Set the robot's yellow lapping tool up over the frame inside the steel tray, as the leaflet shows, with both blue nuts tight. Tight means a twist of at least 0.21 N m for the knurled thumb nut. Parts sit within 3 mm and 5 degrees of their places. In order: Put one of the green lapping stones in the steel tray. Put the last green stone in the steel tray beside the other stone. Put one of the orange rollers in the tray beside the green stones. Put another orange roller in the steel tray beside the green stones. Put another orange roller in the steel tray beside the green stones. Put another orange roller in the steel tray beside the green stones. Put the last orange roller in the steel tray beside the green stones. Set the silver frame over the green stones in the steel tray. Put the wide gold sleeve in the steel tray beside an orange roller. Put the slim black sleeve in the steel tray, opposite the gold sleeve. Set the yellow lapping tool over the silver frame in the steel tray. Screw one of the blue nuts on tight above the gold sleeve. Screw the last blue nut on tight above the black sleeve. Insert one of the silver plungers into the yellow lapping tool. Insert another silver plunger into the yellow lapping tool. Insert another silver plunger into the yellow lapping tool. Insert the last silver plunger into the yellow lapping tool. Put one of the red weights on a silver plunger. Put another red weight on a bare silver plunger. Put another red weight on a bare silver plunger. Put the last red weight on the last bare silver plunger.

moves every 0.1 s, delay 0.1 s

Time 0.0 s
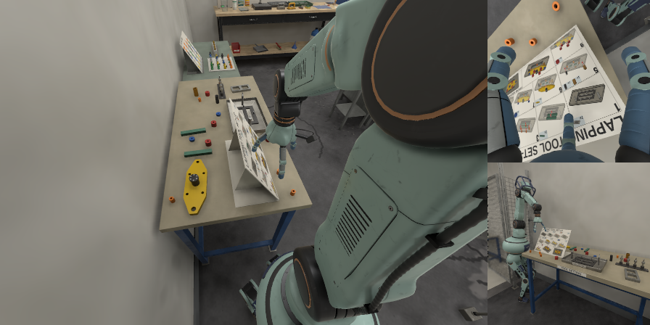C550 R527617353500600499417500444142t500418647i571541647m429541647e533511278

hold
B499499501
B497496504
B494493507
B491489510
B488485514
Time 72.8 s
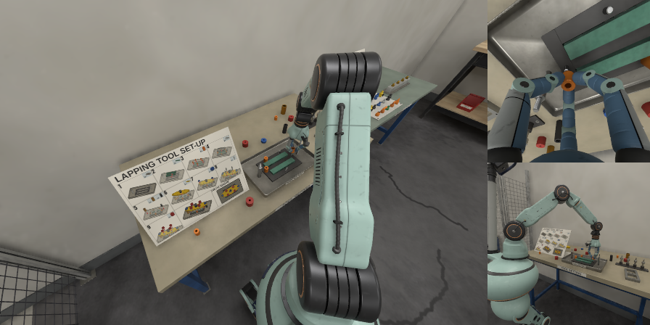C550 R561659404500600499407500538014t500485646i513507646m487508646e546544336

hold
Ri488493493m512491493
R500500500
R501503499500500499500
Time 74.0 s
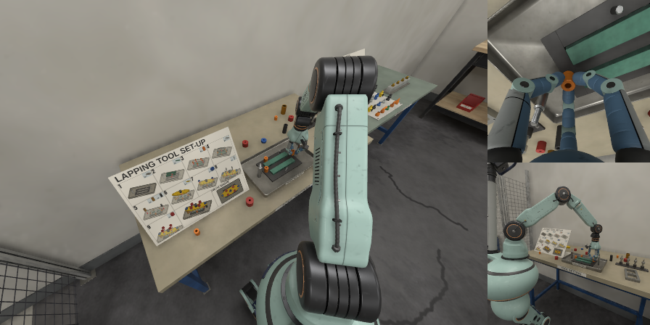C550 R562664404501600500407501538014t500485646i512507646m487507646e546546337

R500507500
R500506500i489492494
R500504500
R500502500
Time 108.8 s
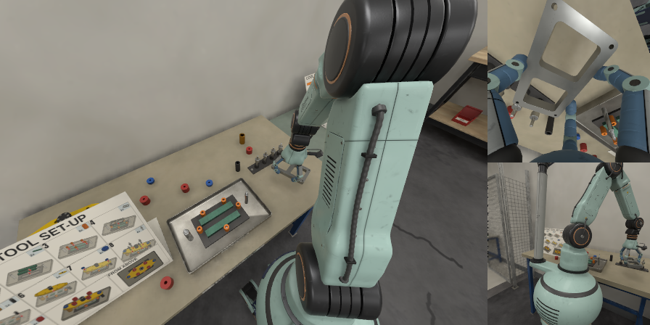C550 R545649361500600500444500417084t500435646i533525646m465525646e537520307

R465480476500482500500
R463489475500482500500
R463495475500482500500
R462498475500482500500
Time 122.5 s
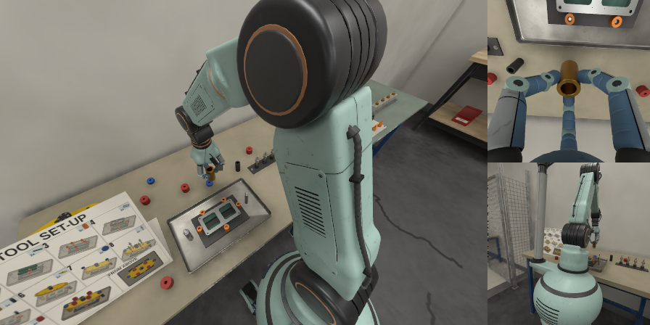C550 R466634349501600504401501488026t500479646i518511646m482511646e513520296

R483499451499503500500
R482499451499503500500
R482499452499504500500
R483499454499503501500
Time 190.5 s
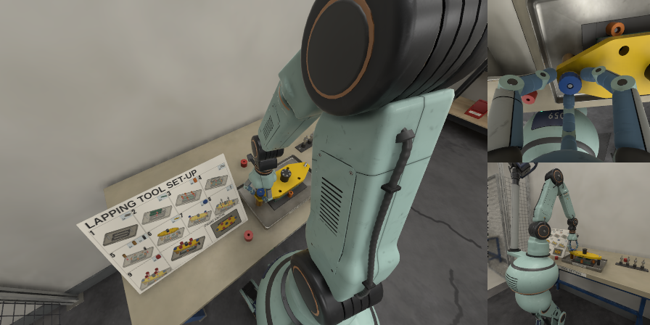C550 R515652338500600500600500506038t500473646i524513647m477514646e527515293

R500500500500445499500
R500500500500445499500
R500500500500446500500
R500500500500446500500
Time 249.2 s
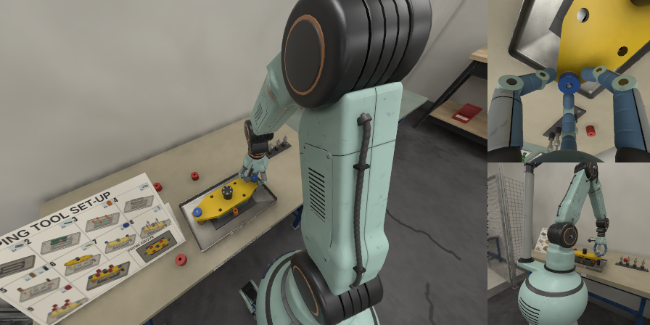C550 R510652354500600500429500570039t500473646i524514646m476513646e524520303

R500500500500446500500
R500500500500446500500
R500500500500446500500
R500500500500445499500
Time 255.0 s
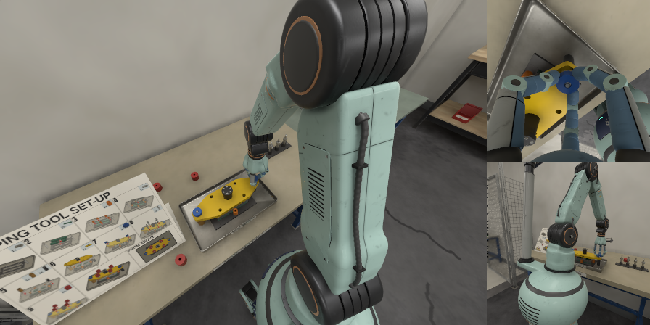C550 R510652354500600500567500426024t500479645i519503645m489514645e524520304

R499499500500502500500t501527484i459493471m525467472
R499499500500509500500t501527485i459494472m524466472
R499499500500515500500t501527485i458495472
R499499500500519500500t501527485m523465472
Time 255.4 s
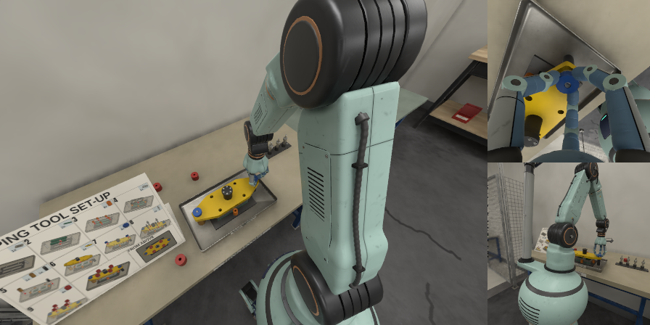C550 R510652354500600500560500420023t500479645i519502645m489514645e524520304

R499499499500518500500t502527484i457497471m523464471
R499499499500512500500t502527485i457499472m522462471
Rt502527485i457501472
Rt502527484m521461470
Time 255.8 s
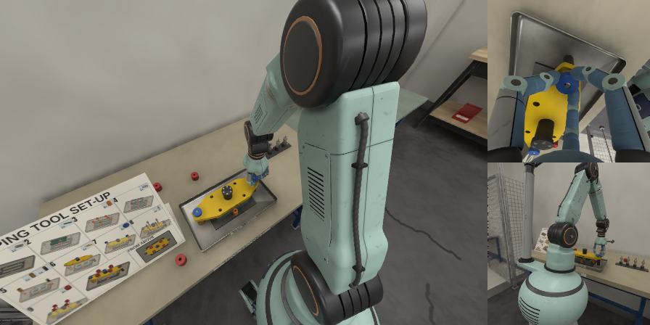C550 R510652354500600500544500410023t500479645i519501645m489515645e524520304

Rt502527485i456502472m521460470
Rt501521489i462496476m523468474
Rt501507497i486499495m508488495
Rt500499500i501501500m499500500
Rt500497500i502502500m497501500
Rt500495500i503504500m494502500
Rt500491501i507509501m487503501
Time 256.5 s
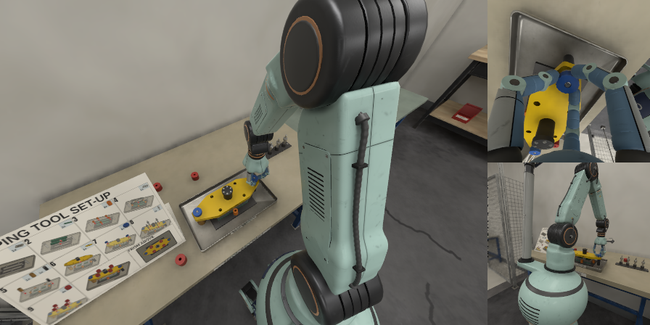C550 R510652354500600500543500410028t500477645i522500645m489517645e524520304

Rt500493501i508510501m487500501
Rt500498501i504513501m490498501
Ri500508501
Ri498504500
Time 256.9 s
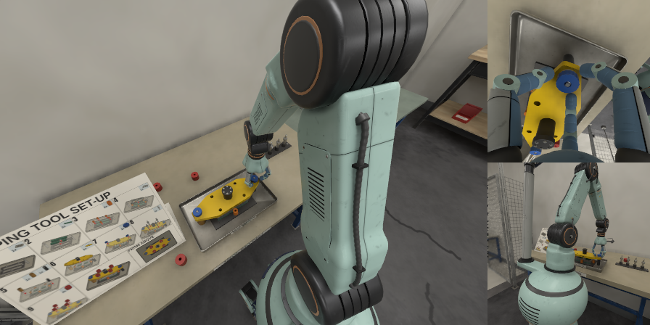C550 R510652354500600500543500410045t500469646i529511646m476517646e524520304

hold
Ri499500500
Rt500499500
R500499500
R500490500t500506498i492496497m507495497
R501479502500499500500t500502500i497499500m501498500
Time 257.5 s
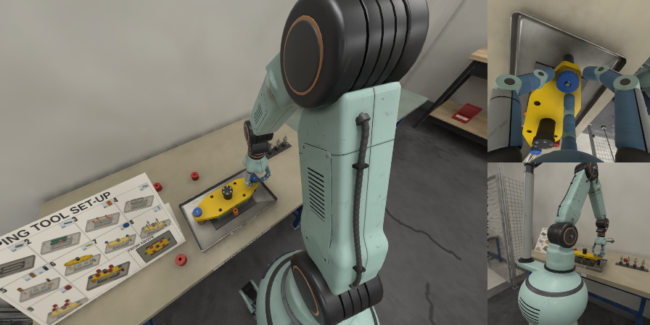C550 R510651354500600500543499410044t500470646i526515647m475515646e524520303

R506472508500496500500t500509497i488493495m511493496
R512471517500492500500t500498501i501501501m498501501
R519477530500489500500t500507498i491495497m509495497
R525485540500487500500t500496502i506503503m495503503
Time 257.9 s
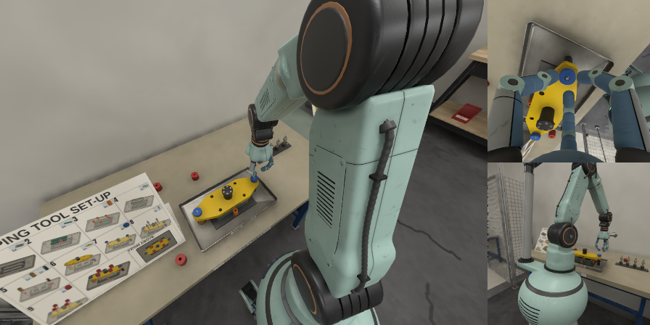C550 R514640360500600500551500414030t500475645i519511644m480511644e527517298

R528493544500486500500
R528498545500486499500
R528500545500485499500
R529500546501484499500
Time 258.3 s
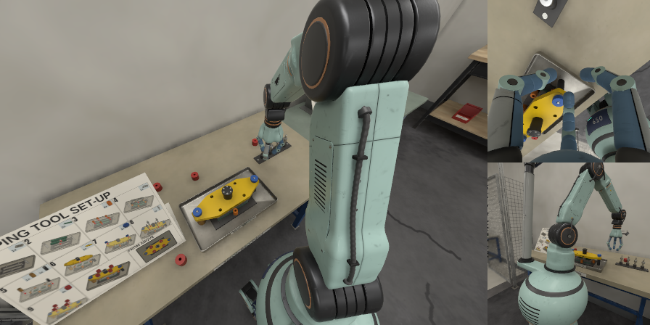C550 R524637377500600499566500425037t500473646i523513647m477513647e530521308

R530500546501484500500
R529500545501484500500
R528500545501485499500
R528501545501485499500
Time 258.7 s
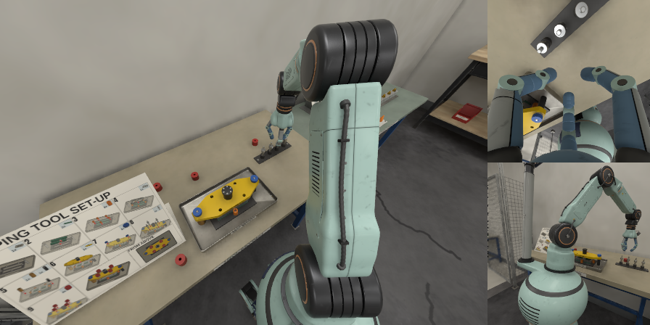C550 R539637399499600499584500445039t500473647i524514647m477513647e535530322

R528504544501486500500
R526508541501487500500
R522513535501489500500
R517518527501491500500
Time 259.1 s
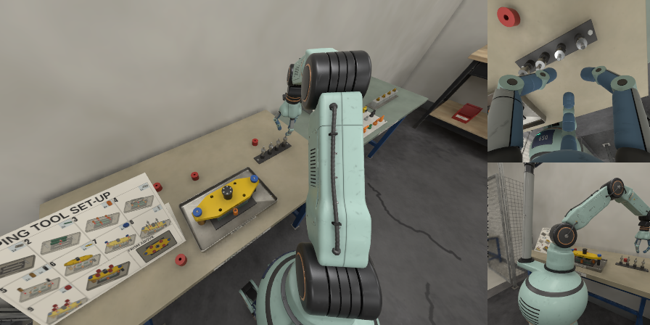C550 R551639418499600500593500464039t500473647i524514647m477513647e541543336

R510521517501493500500
R505521509501495499500
R502513503501497499500
hold
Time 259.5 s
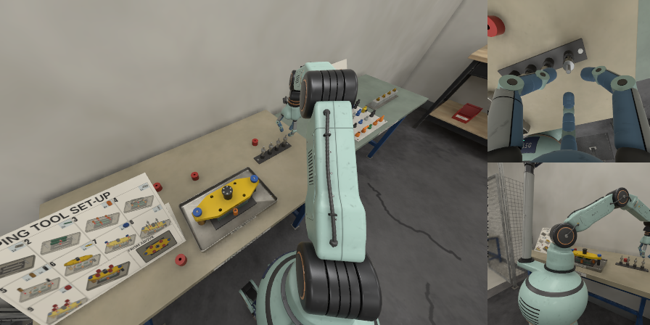C550 R555648424500600500596500473039t500473647i524514647m477513647e544554343

R500500500
hold
R500502500t500501500i499500500m501500500
R499510501t500504499i494497498m506497498
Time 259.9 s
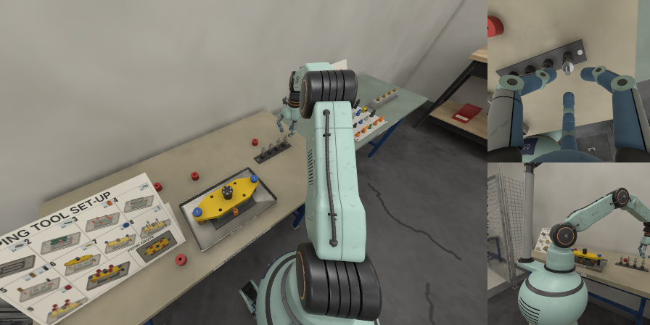C550 R555648424500600500596500474039t500473647i524514647m477513647e544554344

R498518502t500503500i497498500m503499500
R498522502t500505498i493496497m507496497
R499522501t500499500i501500500m499500500
R500519499t500500501i501501501m499500501
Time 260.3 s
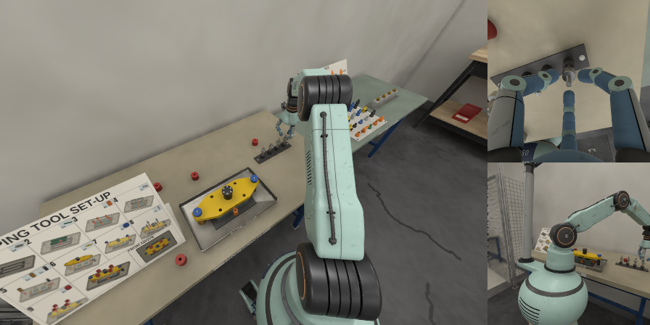C550 R555655425500600500596500474031t500476646i520511646m481512646e544558345

R500514500
R500507500i501501501
hold
hold
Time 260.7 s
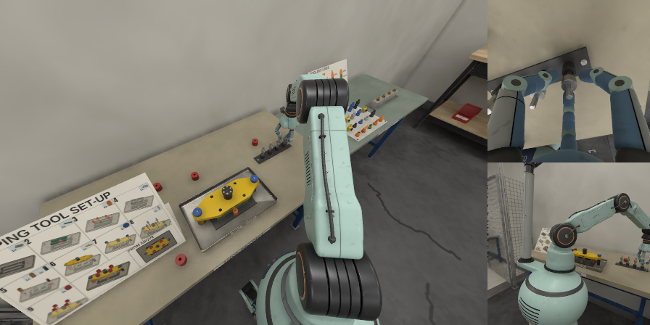C550 R555661425500600500596500474032t500476647i521512647m479512647e544560347

Rt500506500i496497500m505497500
hold
Rt500506500i496497500m505497500
Rt500506500i495497500m505497500
Rt500506500i495498500m505497500
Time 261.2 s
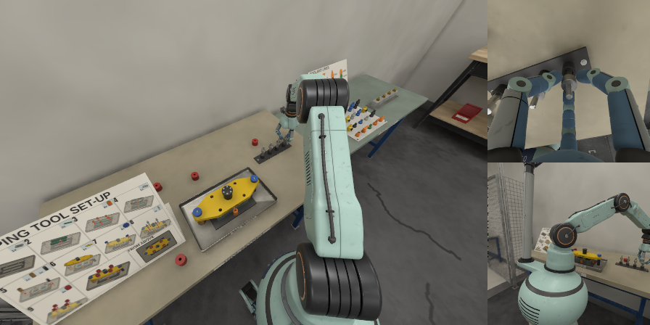C550 R555661425500600500596500474024t500481647i518510647m483510647e544560347

Rt500501500i495498500m501499500
Rt500506497i493496496m508495495
Rt500511493i486492491m516491490
Rt500512494
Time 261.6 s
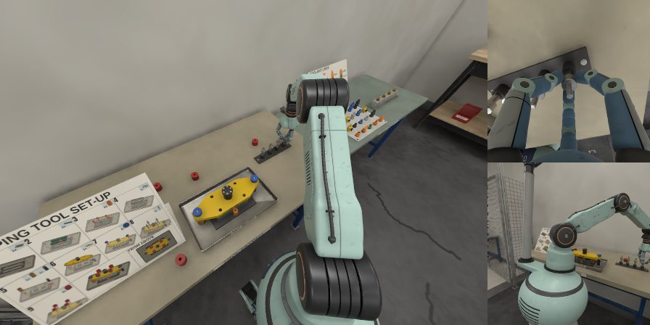C550 R555661425500600500596500474019t500483648i515509648m485509648e544560347

hold
Ri487493493m514492492
hold
hold
R500490500
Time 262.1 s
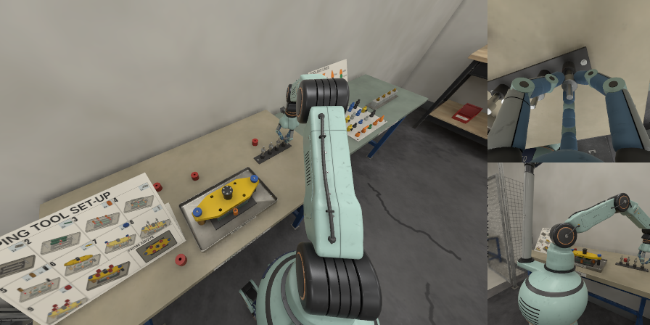C550 R555661425500600500596500474017t500485646i515508646m486508647e544560347

R500480500
R499471499500498500500
R497464497499496500500i486493493m515491492
R491459490499494500500t500513494i484492491m517490490
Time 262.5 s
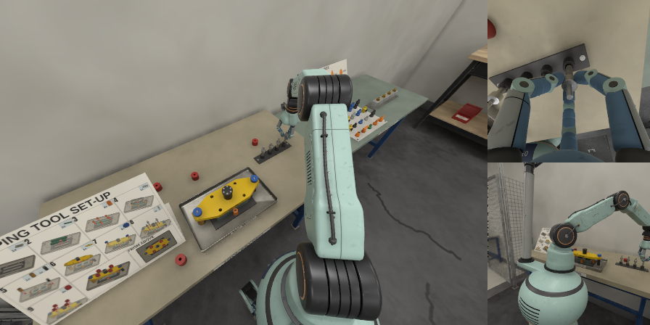C550 R555653425500600500597500475017t500485646i515508646m486508647e544557345

R484459482500491500500t500514493i482491490m518489489
R477468472500490500500t500515492i482490489m519488488
R471478465500489500500
R466488461499489500500
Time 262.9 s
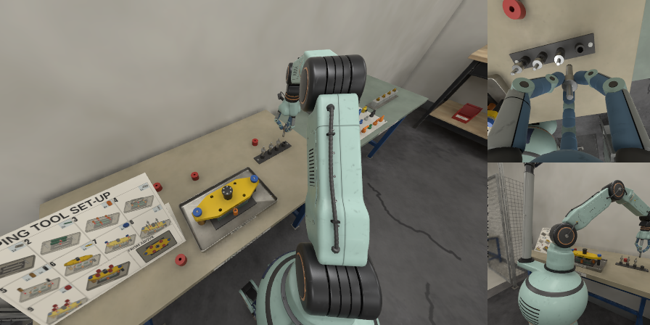C550 R548637417500600501599500487016t500485646i515508646m486508647e540543336

R465495460499489500500
R465499460499488500500
R465500460499488501500
R465499460499488501500
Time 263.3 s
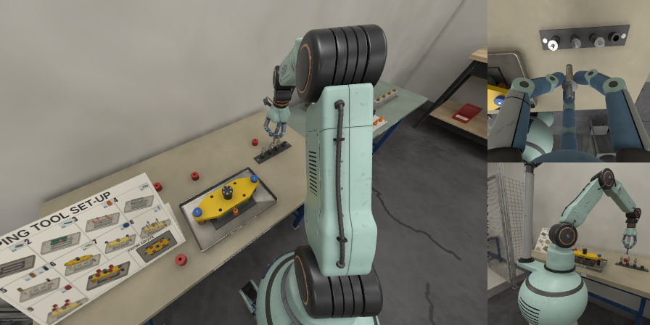C550 R533634400500600501600500505016t500485646i515508646m486508647e533530322

R465499460499488500500
R465500460499488500500
R465500460499488501500
R465499459500488501500
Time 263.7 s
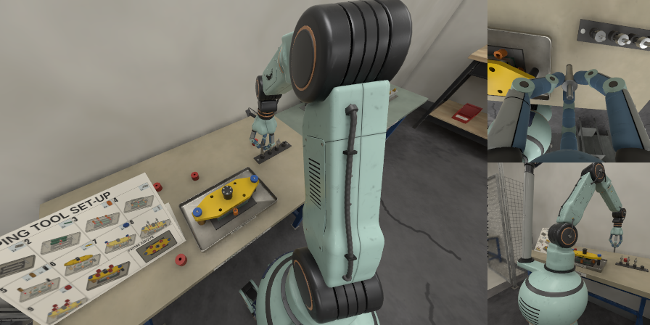C550 R517634382500600500597500523016t500485646i515508646m486508647e528523310

R466499460500489500500
R468500463499490500500
R470501465499491501500
R472502469499493501500
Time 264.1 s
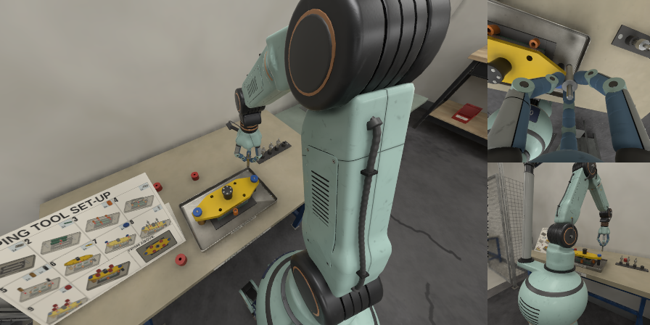C550 R502634365500600501592500539016t500485646i515508646m486508647e524518299

R477504474499494500500
R483507480499495500500
R487509486499497501500
R493506493500498501500
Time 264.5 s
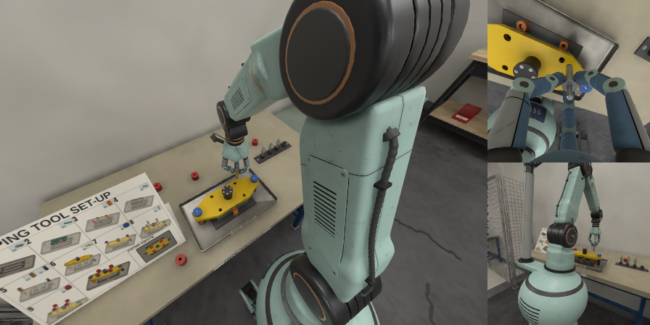C550 R492636353500600500588500548016t500485646i515508646m486508647e522516294

hold
hold
hold
R501504500499500499500
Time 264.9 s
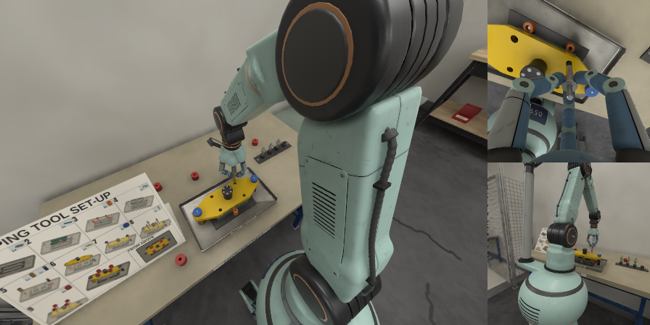C550 R490637351500600500587500550016t500485646i515508646m486508647e522516294

R501507499
R500508500t500514493i481491489
R500508500500500499500
R500506500
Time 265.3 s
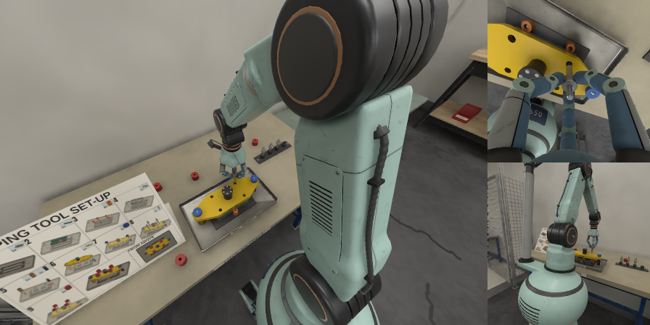C550 R490639351500600499587500550016t500485646i515508646m486508647e521517296

R500504500
R500504500
R500505500
R500505500
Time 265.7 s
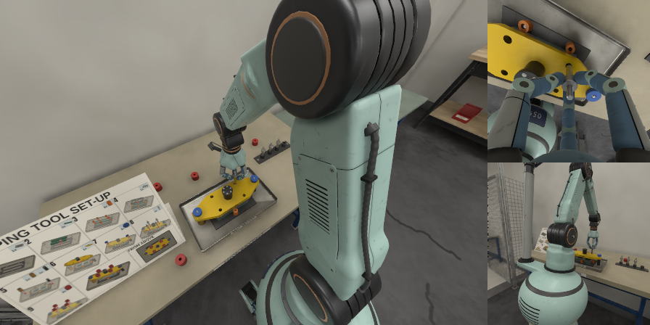C550 R490642351501600499587499550016t500485646i515508646m486508647e520518298

R500506499
R500508500
R500510500
R500513500
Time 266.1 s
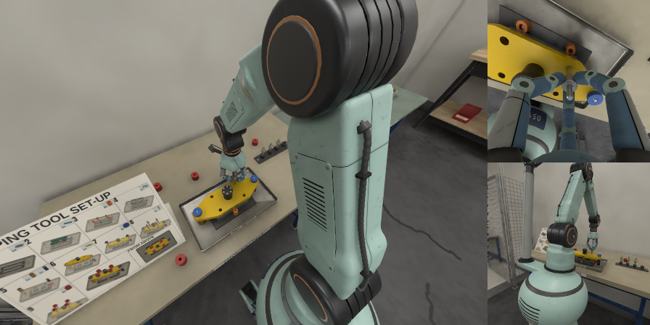C550 R490645351501600499587499550016t500485646i515508646m486508647e519519299

R500515500
R501513500
R501509500
hold
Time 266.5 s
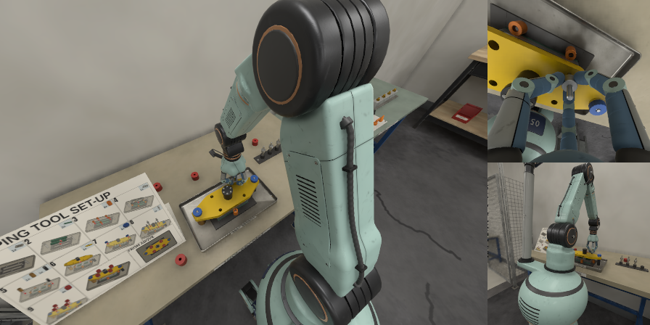C550 R490651351501600499587499550016t500485646i515508646m486508647e517521303

R500501499
hold
hold
Rt500510495i486493492m515491491
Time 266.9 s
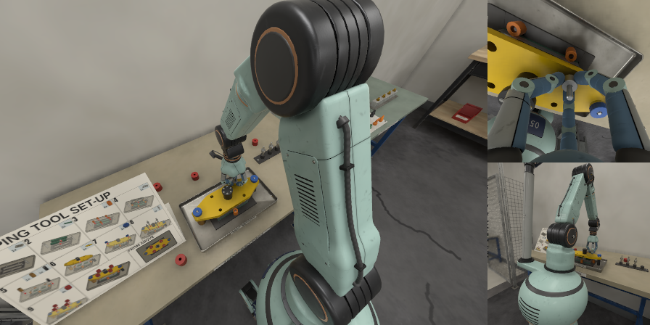C550 R490652351501600499587499550016t500485646i515508646m486508647e516522303

Rt500504499i495497498m505497498
Rt500499500i501501500m499500500
Rt500497500i502502500m497501500
Rt500495500i504503500m496502500
Rt500491500i507504500m493504500
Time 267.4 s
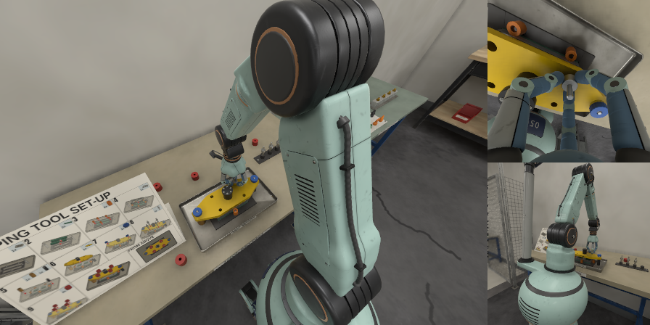C550 R490652351501600499587499550020t500483647i517509646m484509647e516522303

hold
Rt500495500i503502500m496502500
Rt500499500m499501500
hold
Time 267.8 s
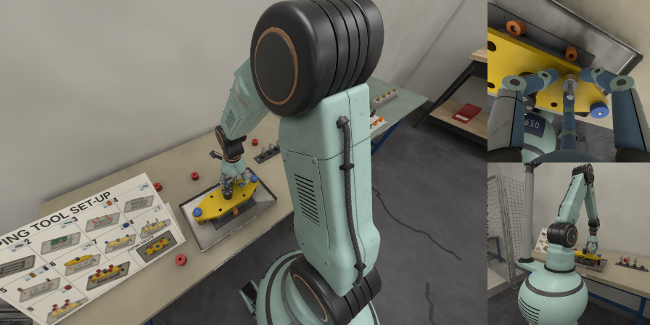C550 R490652351501600499587499550035t500475647i523513646m478512647e516522303

hold
Ri499499500
hold
hold
R500491500t500497500i502501500m498501500
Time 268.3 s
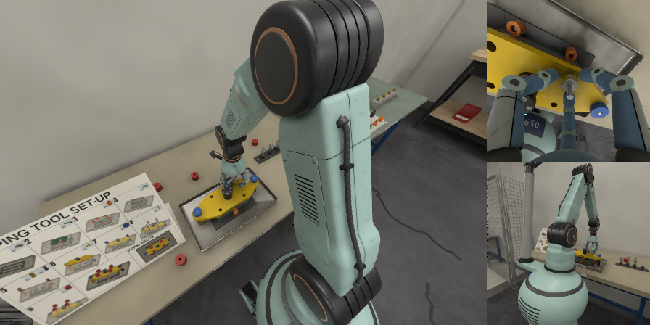C550 R490652351501600499587499550034t500475647i522512646m478513647e516522303

R501480501
R503471502500499500500t500498500
R506469506500497500500
R516476520500494500500
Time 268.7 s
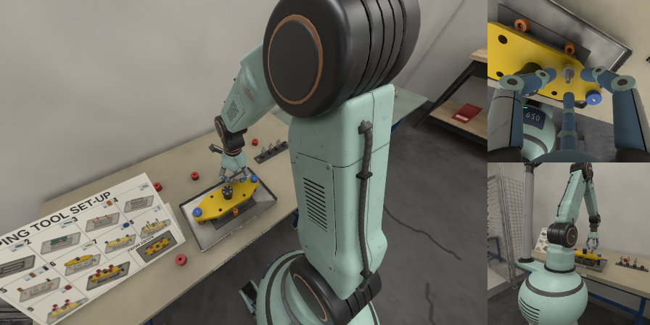C550 R491643352501600500586499551039t500472647i523513646m477514647e519519299

R526485533500490500500
R531494539500487500500
R532498539500486499500
R532499540500485499500
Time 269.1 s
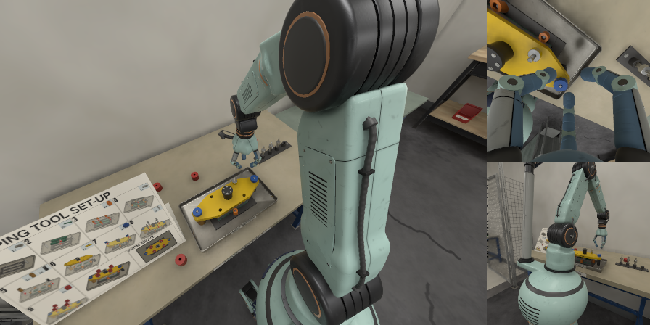C550 R501637363500600499578500562039t500472647i524514646m476514647e523519300

R532500540500484500500
R532501540501484500500
R532500540501484500500
R532500539501484499500
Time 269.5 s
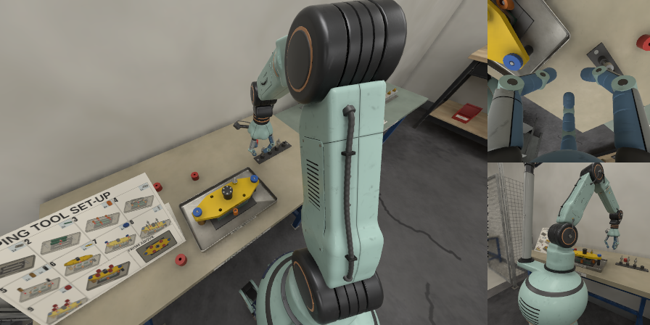C550 R517637383500600499559501581039t500472647i524514646m476514647e527523311

R532501539501484499500
R532501540501485500500
R532501540501485500500
R530504537501486499500
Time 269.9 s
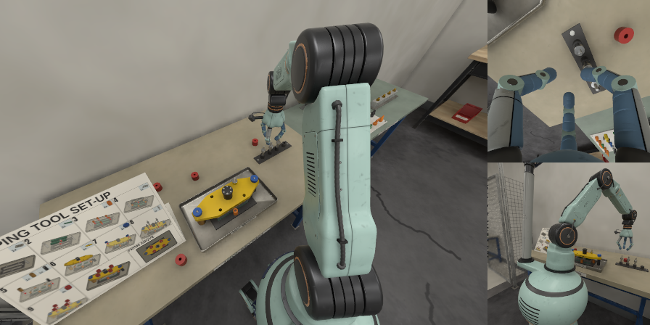C550 R529637399500600500540501591039t500472647i524514646m476514647e532531323

R528508534500488499500
R523514529500489500500
R518519523501491500500
R511520514501493500500
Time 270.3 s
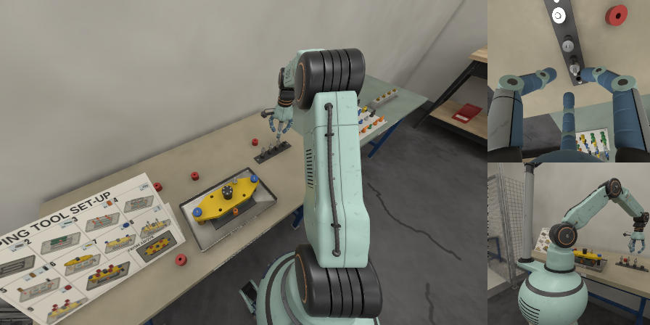C550 R543642415499600499520501598039t500473647i524514646m476514647e537542335

R505519507501495500500
R502512502
hold
R500500500
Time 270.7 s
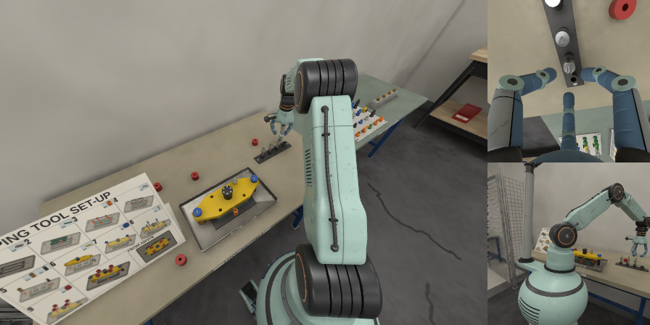C550 R545648418499600500514500599039t500472647i524514646m476514647e539548339

hold
R499502500t500504500i497498500m503498500
R498509500500499499500t500504499i495497499m506497498
R498518501t500503500i497499500m503498500
R499522501t500505498i494497498m507496497
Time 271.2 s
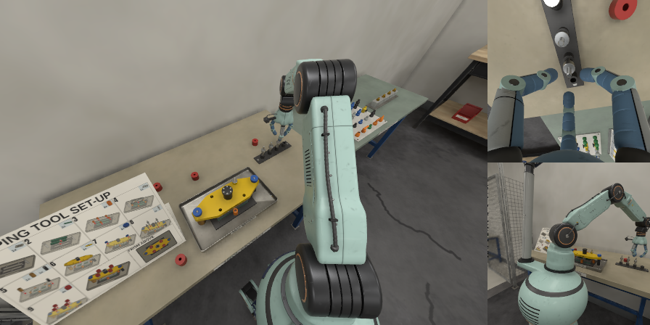C550 R545650418500600500514500599034t500475647i522512646m478513647e539548340

R500522500t500500501i500500501m499500501
R500518499
R500513500t500498501
R500507500
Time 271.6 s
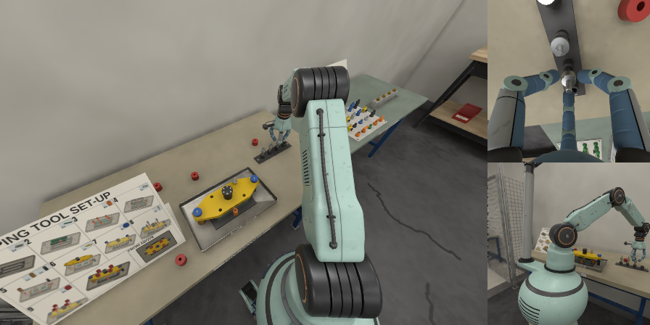C550 R545658418500600500513500599028t500478646i519511646m482510646e539553342

R500503500m499501500
hold
Rt500505500i495497500m505497500
Rm505497500
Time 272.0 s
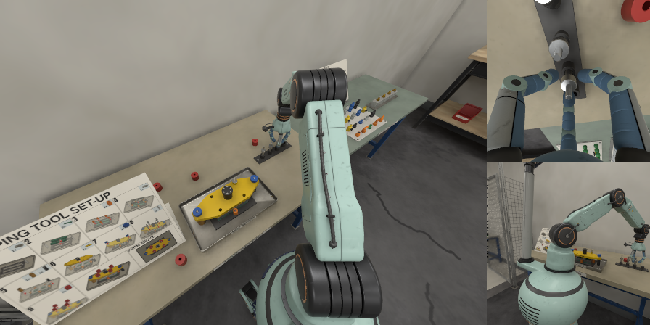C550 R545661418500600500513500599031t500476647i520512647m479512647e539554343

Rt500505500
Rt500505500i495497500m505497500
Rt500505500i495497500m505497500
Rt500501499i499499499m501499499
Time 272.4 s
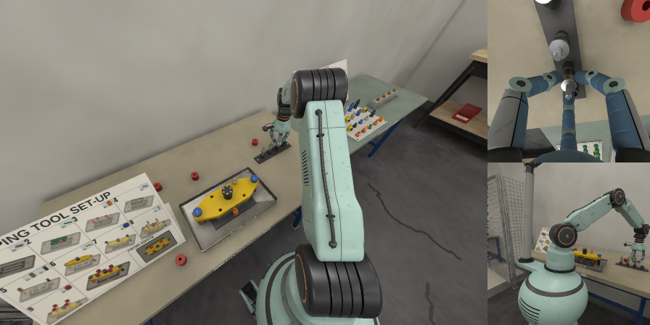C550 R545661418500600500513500599021t500481647i516509647m484509647e539553343

Rt500506497i492495495m508495495
Rt500511494i485491491m515491491
Rt500515492i480489488m520489488
Rm519490489
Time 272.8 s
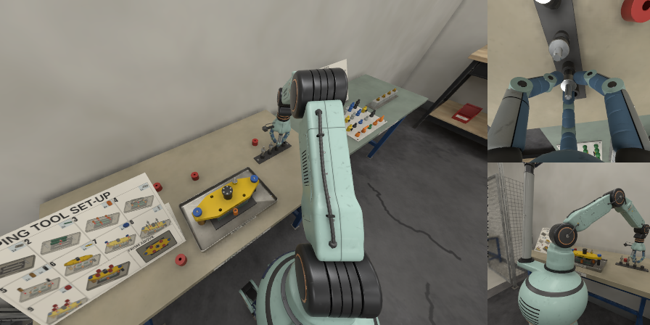C550 R545661418500600500513500599017t500483646i514508646m486508646e539553343

Ri482490489
hold
hold
R500491500
R500481500
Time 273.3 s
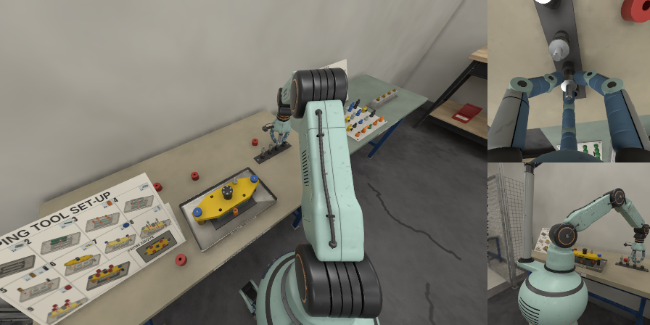C550 R545661418500600500513500599016t500484646i514508646m486508646e539553343

R499472499500499500500
R497467498500498500500
R490462494500496500500
R481460490500495500500
